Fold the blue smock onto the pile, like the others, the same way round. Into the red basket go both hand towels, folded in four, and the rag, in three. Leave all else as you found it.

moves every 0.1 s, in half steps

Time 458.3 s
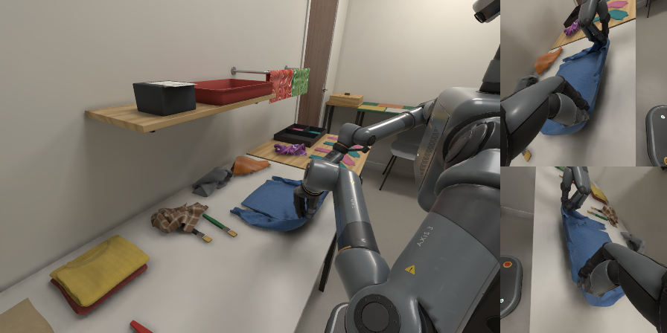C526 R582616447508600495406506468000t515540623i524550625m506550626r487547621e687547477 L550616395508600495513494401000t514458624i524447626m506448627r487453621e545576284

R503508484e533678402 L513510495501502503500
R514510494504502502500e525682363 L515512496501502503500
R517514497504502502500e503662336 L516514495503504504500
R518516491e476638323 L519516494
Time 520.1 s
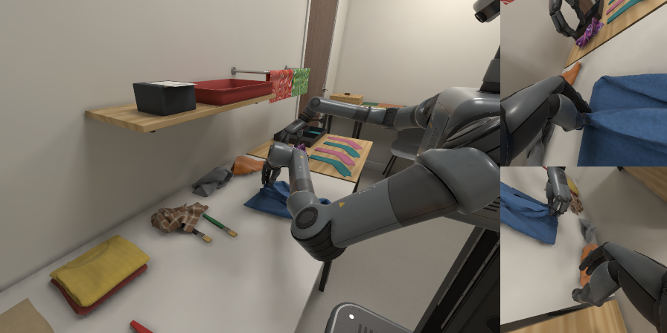C526 R554599517492600505408494461040t517519623i526575624m506576625r485575621e657557484 L522619450486599509501509400000t513463623i524450625m506447627r487453621e536580333

L459522462504494506500
L468520466
L479514474501498503500
L488506488
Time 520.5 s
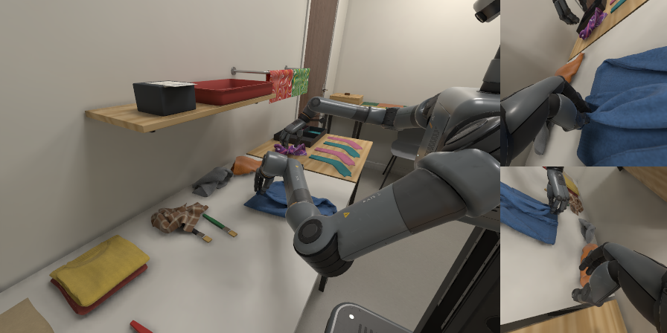C526 R554599517492600505408494461040t517519623i526575624m506576625r485575621e657557484 L515623443483598511503511401000t513463623i524450625m506447627r487453621e536581326

hold
L500500500
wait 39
Lt509459478i498524487m500516491r500499500
Lt507473488i499512494m500507494r499493501
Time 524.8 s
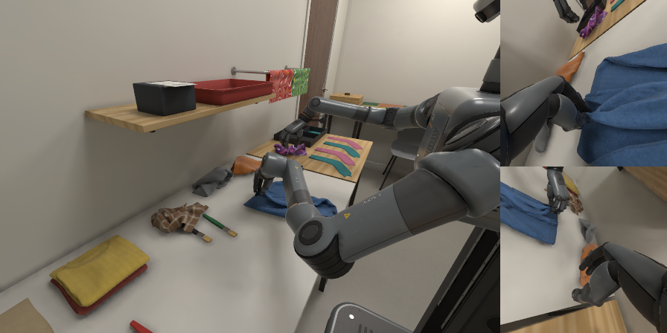C526 R554599517492600505408494461040t517519623i526575624m506576625r485575621e657557484 L515623443482598510504511401000t513463623i524450625m506446627r487452621e536581326

Lt504498498i501492500m500491498r499484501
Lt504515500i502478500m500485499r498481500
Lt504520501i502478500m500482499r498481499
Lt502519501i502481499m500487499r499489499
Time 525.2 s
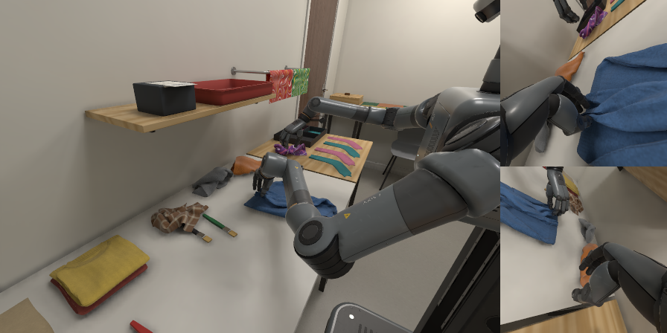C526 R554599517492600505408494461040t517519623i526575624m506576625r485575621e657557484 L515623443482598510503511401024t517473623i525433625m506432625r486433621e536581326

Lt500508500i501493499m500494499r499494499
Lt500501500i500499500m500499500r500498500
hold
hold
Li500501500
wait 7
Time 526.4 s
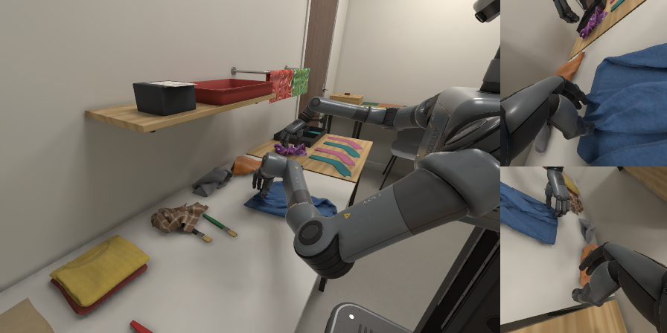C526 R554599517492600505408494461040t517519623i526575624m506576625r485575621e657557484 L515623443482598510503511401037t517480624i526427625m506427625r485427621e536581326

R495500488500498500500t500502500i500498500m500498500r500498500 L497492501
R487500476501496498500t500506500i500497500 L496482503
R479504461501494498500t500502500i500499500m500498500 L495470502499502497500
R474506449500492500500t500507499i500497500m500498500 L492464503497504496500
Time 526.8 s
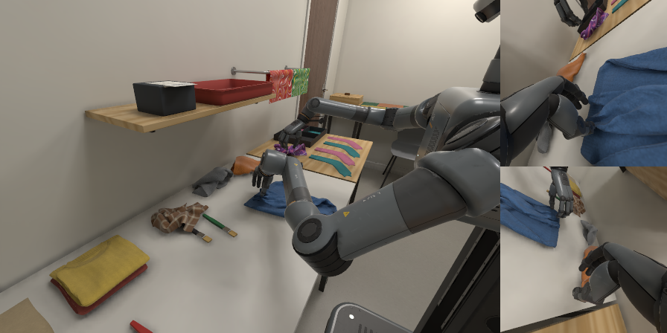C526 R551600512493600505409495459034t517522623i526573624m506574625r485573621e656557484 L514620443483598510503511401037t517480624i526427625m506427625r485427621e535580326

R470510443500492500500t500498500i500501500m500499500 L487460503497506496500
R472512444500492500500 L486466497497508496500
R474514445500492500500i500501500 L478476487496508496500
R474516445500492500500e486508497 L474486476496508496500
